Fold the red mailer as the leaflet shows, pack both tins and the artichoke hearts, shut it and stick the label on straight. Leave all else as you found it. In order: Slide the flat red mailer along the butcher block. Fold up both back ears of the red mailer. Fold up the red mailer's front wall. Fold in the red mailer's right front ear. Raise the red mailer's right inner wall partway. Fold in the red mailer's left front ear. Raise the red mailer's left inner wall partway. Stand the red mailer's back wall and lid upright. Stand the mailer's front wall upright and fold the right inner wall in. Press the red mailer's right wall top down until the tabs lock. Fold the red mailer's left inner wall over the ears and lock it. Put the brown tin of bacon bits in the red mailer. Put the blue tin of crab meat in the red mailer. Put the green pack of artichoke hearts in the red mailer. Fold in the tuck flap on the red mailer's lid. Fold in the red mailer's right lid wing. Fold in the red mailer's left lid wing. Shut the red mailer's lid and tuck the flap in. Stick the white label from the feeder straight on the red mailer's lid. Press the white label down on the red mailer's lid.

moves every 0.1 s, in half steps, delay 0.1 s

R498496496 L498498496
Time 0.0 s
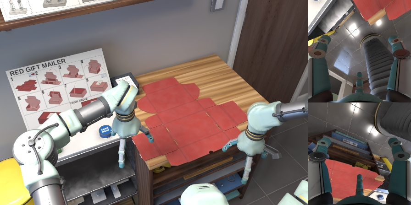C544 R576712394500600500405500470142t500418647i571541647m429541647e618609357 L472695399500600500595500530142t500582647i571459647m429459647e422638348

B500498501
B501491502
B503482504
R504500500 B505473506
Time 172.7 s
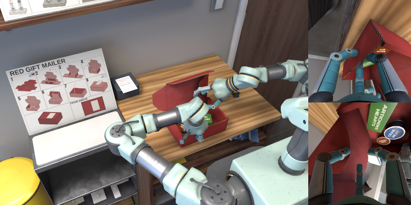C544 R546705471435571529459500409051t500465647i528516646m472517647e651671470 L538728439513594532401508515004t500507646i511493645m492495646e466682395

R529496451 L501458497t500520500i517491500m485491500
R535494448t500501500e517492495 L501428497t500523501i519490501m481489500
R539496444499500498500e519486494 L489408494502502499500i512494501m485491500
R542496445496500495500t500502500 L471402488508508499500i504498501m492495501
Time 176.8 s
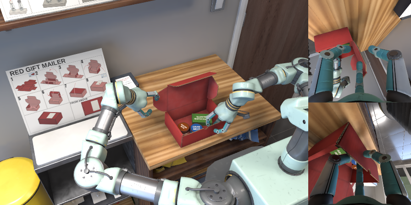C544 R559728450468594511446492416018t500485647i516509647m485509647e642670472 L489699457546571554424500565050t500533646i528484646m472483647e448683361

R503498497t500506499i494497499m505497499
R503498497t500506499i498499499m505497499
R503498497t500505500m505497500
Rt500499500
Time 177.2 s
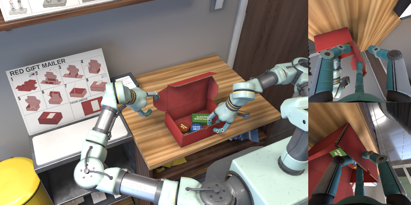C544 R559728450468594511446492416005t500492647i512507647m491506647e642670472 L489699457546571554424500565050t500533646i528484646m472483647e448683361

Rt500499500m505497500
Rt500508496i491495496m508495495
Rt500520489i478487485m521488483
Rt500529480i468481472m531482469
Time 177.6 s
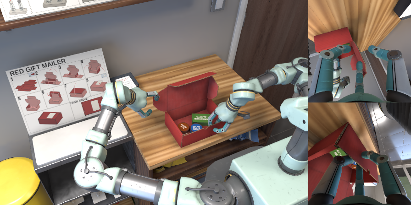C544 R559728449468594511446492416003t500492647i511507647m493504648e642670472 L489699457546571554424500565050t500533646i528484646m472483647e448683361

Rt500523484i473484478m527484476
Rt500520486i476485481m524486479
Rt500520487i476485482
hold
hold
R503494497
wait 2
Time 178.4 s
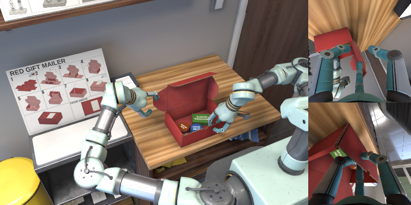C544 R559728449468594511447492416000t500495646i509506645m494504646e642670472 L489699457546571554424500565050t500533646i528484646m472483647e448683361

hold
R504504498
R504510498 L506498499
R504514498 L528502504
R502514499t500521486i475483480m526484478 L550508509500498500500
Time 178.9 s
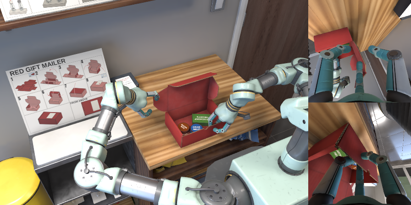C544 R559728449468594511447492416000t500496646i509506645m494504646e642671472 L489699457546571554424500565050t500533646i528484646m472483647e448683361

R502514499t500524483i472482476m529483474 L569512508500494500500
Rt500526480i470480473m531481470 L569512499500488500500
Rt500527479i469480471m532481468 L566510481500474500500
Rt500527480i469479472 L561508463500460500500
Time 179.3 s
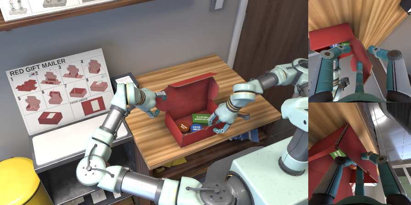C544 R559728449468594511447492416000t500496645i508506645m494504646e642671472 L498701458544571555422500563050t500533646i528484646m472483647e449684364

L563508460500452500500
L566508466500452500500
L572510480499460498500
L575510492499468498500t500497500
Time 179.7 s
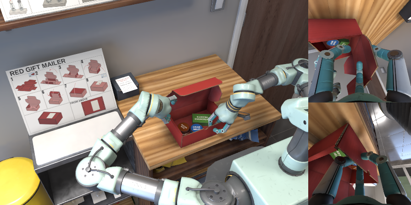C544 R559728449468594511447492416000t500496645i508506645m495504646e642671472 L508703452529571565409499541051t500536647i528484646m472483647e449684363

L576508505499478498500t500495499
L574504516i497502499m504503499
L567504530t500491498i492505498m509505497
L559504542498504501500t500488497i488507496m512507495
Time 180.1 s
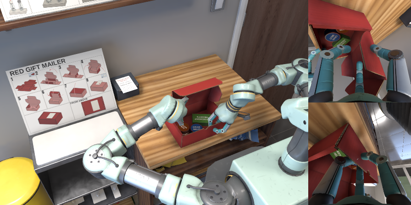C544 R559728449468594511447492416000t500496645i508506645m495504646e642671472 L520705452518570569403500526051t500537647i528484646m472484647e453683375

Ri470479473 L545502555498506501500t500496500i503498501m496498501e535498561
L529498564500506500500e533498551
L512498569
L500500565
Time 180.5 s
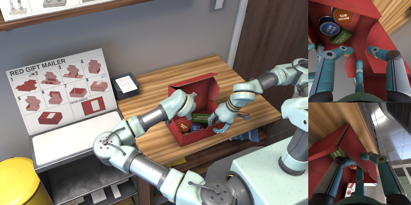C544 R559728449468594511447491416000t500496645i508506645m494504646e642671472 L528705461519571568404500528043t500532647i525486646m475486646e459682385

L496500547t500501500
hold
L499496507
Lt500502500
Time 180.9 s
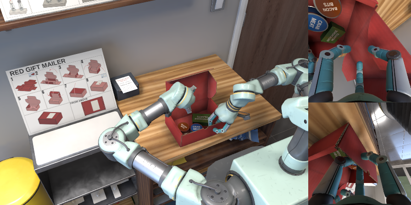C544 R559728449468594511447491416000t500496645i508506645m494504646e642671472 L528705470520571568404500528049t500532647i528484647m472484647e462683390

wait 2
Lt500503501
Rt500521485i476483481m526485478 L502498495t500507501i504498500m496498500
R503504497t500508496i491494495m510494494 L509498475t500518500i511494500m489494500
R503496497t500499500i501500500m499500500 L518498449t500529499i518490500m483490500
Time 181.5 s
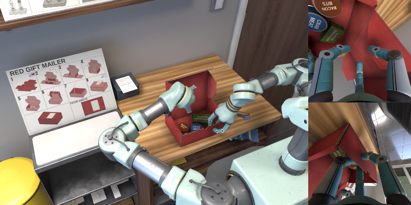C544 R559728449468594511447491416000t500496645i508507645m494504646e642671472 L528705470520571568404500528053t500534646i530483647m470483647e462683390

R503494497500500500500t500498500i502501500m499501500 L523496432t500537497i522487500m478487500
R503494497t500497500i502501500m498501500 L527494421t500539494i524486499m476486499
R503486497t500497499i503501499m497502499 L527492410t500539490i524486499m476486499
R503472497t500485500i512506501m489507500 L526488398498502501500t500525492e484480478
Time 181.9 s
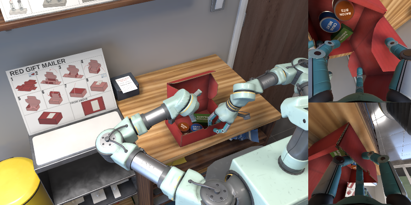C544 R559728449468594511447491416005t500492646i511508645m491505646e642671472 L531705459520570568404500528122t500579643i556468647m444468647e460682387

R501442497t500477499i519510501m479512499e502486499 L517474397493508503500t500500503i509495500e484462472
R502416499498500501500t500477500m481511500e509448492 L507452404488516507500t500487508
R512410508489508505500t500487501i509504501m488507501e528460490 L495428422479524513500t500485508
R524420520477514508500i502500500m496502501e556472489 L491408439474530515500t500491504
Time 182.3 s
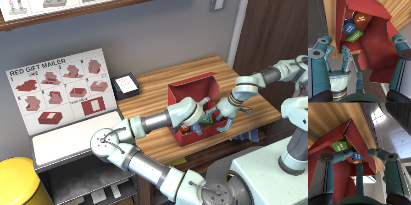C544 R559718449467594510447491416047t500469646i528517646m473516646e642667471 L534700441522573564406499533142t500585644i569460647m432461646e458676383

R537452530466522512500 L494394459468536518500
R543476536459526515500 L501388478467540519500
R546494537456528519500 L510386502465542519500
R546500537456528519500 L519388524466542521500
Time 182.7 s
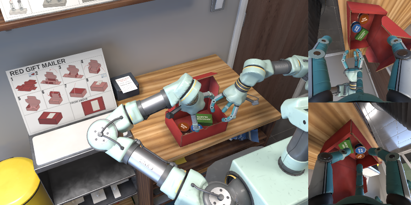C544 R565710454461592496438471427050t500466647i528516646m471517647e654666469 L533683434525586545415497553142t500579647i569460647m432461646e459660380

R546502537458528518500 L525396544466542521500
R544502538457528516500 L528404556466542521500
R542508538457528516500 L523428570467540520500
R536518539459526515500 L518454584467540520500
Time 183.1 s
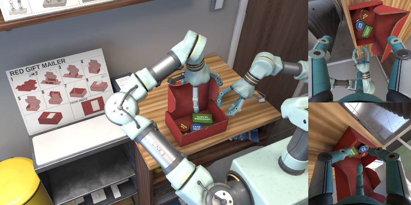C544 R572710460450584480431447450050t500467647i528516646m471516647e668676466 L536666441522596519431501573142t500579647i569460647m432461646e472641388

R523534538470518511500 L510488596471538519500
R505542533483510507500 L505512600473534518500
R495534519 L499526594478530516500
L496530587480526515500
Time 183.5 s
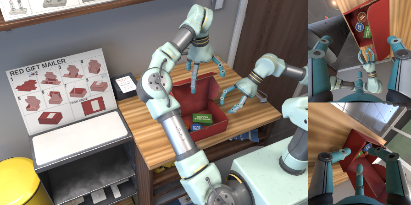C544 R576716467442577472431436467050t500467647i528516646m471516647e676684463 L539664457513599496448510585142t500579647i569460647m432461646e494629400

L496522562487520510500
L500510535
hold
L497498497501502502500
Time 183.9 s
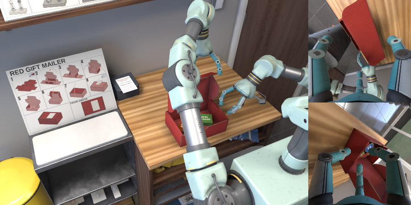C544 R576717468442576472431436467050t500467647i528516646m471516647e675685463 L538667468506599487457515589142t500579647i569460647m432461646e515629410

hold
hold
hold
hold
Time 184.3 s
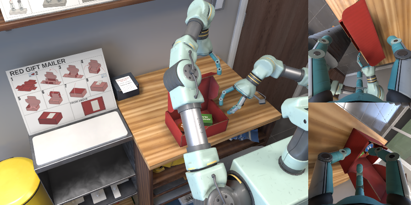C544 R575717467442577472431436467050t500467647i528516646m471516647e675685463 L538667468506599487458514590142t500579647i569460647m432461646e516629410

L498500494
L496500491
R496498495
L497500493
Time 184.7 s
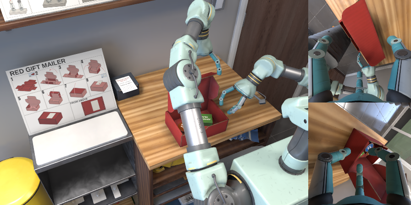C544 R576717467442577472431436467050t500467647i528516646m471516647e675685463 L538667468506599487458514590142t500579647i569460647m432461646e515629410

hold
hold
hold
R499508494500504500500 L499530494
R501518491500506500500 L499560494500502500500
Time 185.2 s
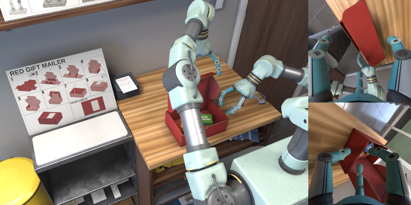C544 R575717467442577472431436467050t500467647i528516646m471516647e675686463 L538668468506599487458514590142t500579647i569460647m432461646e515629410

R501524491500506500500 L499586494
R499522494 L498588496502502499500
R500518496 L499588498502502499500
R501512497 L500584496
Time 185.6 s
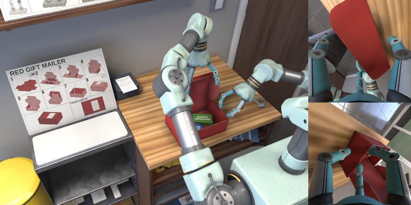C544 R575721466441576474430436469050t500467647i528516646m471516647e676688462 L538682467505599487459514590142t500579647i569460647m432461646e507635411

R500508496 L504558490500502500500
L507528480
Ri501499501 L513502464499502498500
Ri501498501m500498500 L519496448
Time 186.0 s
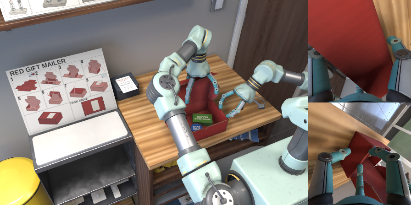C544 R576722467440576474430435469051t500467647i528518646m471518646e677688462 L539691466505599487460514591142t500579647i569460647m432461646e501642412

Rm500497500 L521496443
L521500443497500499500e475512493
Ri501497501 L519506448
Ri502497501m500497500 L519510448
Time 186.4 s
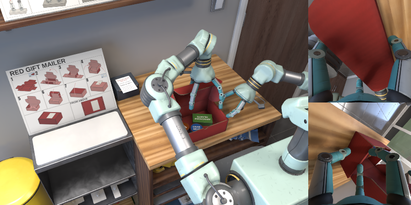C544 R576722466441576474431435469051t500466647i528518646m471518647e677688462 L542691457506599487460515591142t500581646i569460647m432461646e496642410

L518516451497500497500
Rm500496500 L519518453t500496501
Rm500497500 L515520459
Ri502496501m501501500 L514516466497500499500t500495502
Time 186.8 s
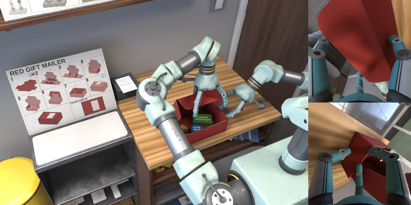C544 R576722466441576474430435469050t500466647i528518647m471515647e677688462 L546694449507599486460516590142t500581646i569460647m432461646e492646409

L508510479t500495502
Ri503495501 L503504488t500495502
Ri503495500m500501500 Lt500495502
Lt500495501
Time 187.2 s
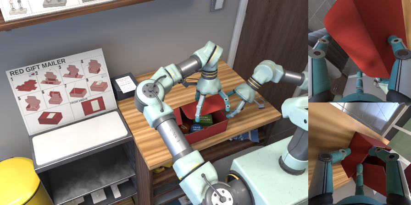C544 R576722467441576473430435470050t500466647i528518647m472516647e677688462 L547696446507599485460516590142t500580646i569460647m432461646e491648409

Lt500495501
R498504496
Ri503494501
Lt500498501i497502500m504502500
R498508496 L503502492499498498500t500500501i490506500m511506500
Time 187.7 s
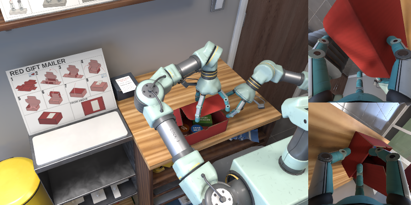C544 R575722467441576473430435470051t500466647i529518646m472517647e677688462 L547696446507599485460517590141t500578647i569460647m432461646e490648409

R498512496 L505504487499494498500t500501500
R498514496i503493501 L505506485i491505500m510506500
L502506490i491505500m510506500
R498512494 L499506494498500501500i491505500m510506500
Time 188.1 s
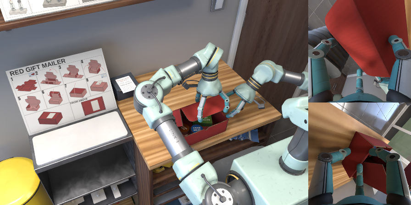C544 R576722467440576473431435470051t500466647i528519646m472517647e677689462 L548697444508599485458517589125t500582646i557467647m444468647e490649409

Ri503491501 L498506496i491505500m510506500
Ri503490500 L500506496i491506500m510506500
Ri503489500 L498506496i490506500m510506500
L498506496500500500500i490506500m510506500
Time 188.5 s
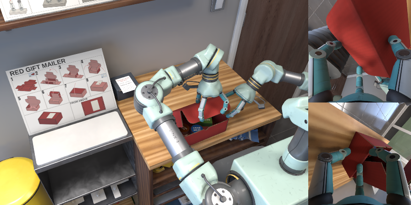C544 R576722467440576473431434470051t500466647i528519646m472517647e677689462 L548698444507599485458517589109t500581646i547472647m455474647e490649409

Ri504489501 L496508500503500501500i491506500m510506500
Ri504488501 L496510502503500501500i490507500m508506500
L495512504503500501500i491507499m504504499
L495512504503500501500i496504499m504504499
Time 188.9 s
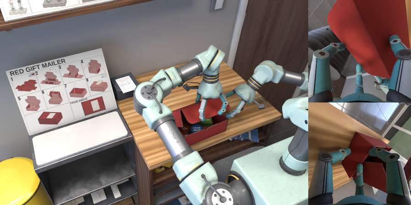C544 R576722466440576473431434470051t500466647i528519646m472517647e677689462 L548699444506599487458514589099t500583645i539476648m463477647e489649409

Ri505487500 L495510504503500501500i496504499m504504499
L496510502503500501500i496504500
Ri505486500 L496510502503500501500
Ri505486500 L496510502503500501500t500485503i494505498m506505498
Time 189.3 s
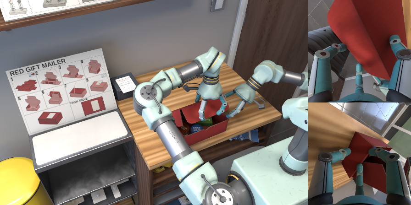C544 R576722467440575473431434470051t500466647i528518646m472517647e677689462 L548700445504599491457510590096t500584645i536477647m465478647e489650409

L494510502503500501500t500479503i493506498m507506499
Ri505486500 L494512502503500503500
Ri505485500 L496512500505500502500m506506499
L497512499506500504500
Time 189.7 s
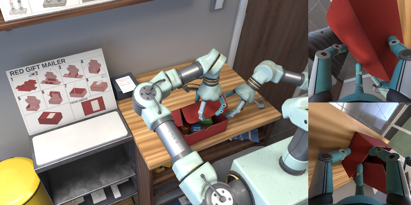C544 R575722467440575473431434470051t500466647i528518646m472517647e677689462 L547701446502600495457505590090t500578645i534477647m467478647e489650409

Ri505485500 L497512499508500503500
L497512499506500504500
Ri505484500 L496512500508500503500
L496512500506500504500
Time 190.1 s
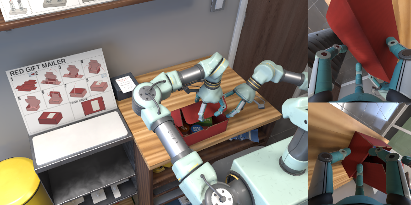C544 R575722467440575473431434470051t500466647i528518647m472517647e677689462 L547703447499600502457498590087t500575645i533477647m468478647e488650408

L496514502508500503500
Ri506484499 L496514502506500504500
L496514502508500503500
Ri506484499 L496512502508500503500
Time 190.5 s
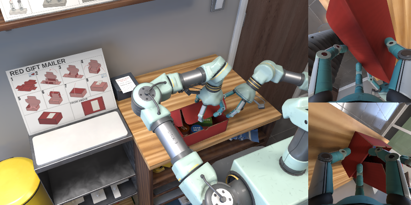C544 R575722467440575473431434470050t500466647i528517647m472517647e677689462 L547704447496599509457490590083t500572646i533478647m468479647e488650408

L496512502508500503500
L496512502508500503500
L494512502508500503500
L496510502506500504500
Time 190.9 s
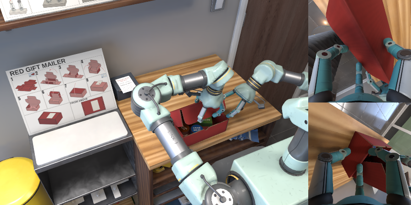C544 R575722467440575473431434470050t500466647i528517646m472517647e677689462 L546705448493598516458482589080t500569646i532479646m469480647e488650408

Ri506484499 L496508502503498503500t500493501
hold
Lm502503499
hold
